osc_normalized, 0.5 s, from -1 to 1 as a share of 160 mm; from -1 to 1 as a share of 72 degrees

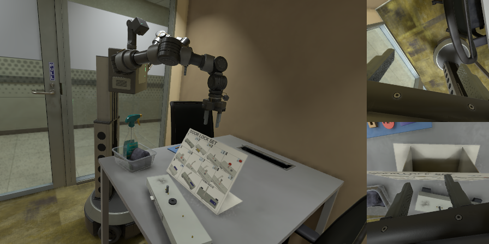R 604 -451 1068, 1 0 -100, 80 -60 1, 56. L 426 468 1283, 0 0 -100, 0 -100 0, 110. Base. Camera 464 -1387 1313, 0 97 -26, 99 3 10

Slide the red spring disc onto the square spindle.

[0.260, 0.590, -0.332, -0.002, 0.004, 0.141, -0.02, 0.000, 0.000, 0.000, 0.000, 0.000, 0.000, -1.00, 0.000, 0.000, 0.000]
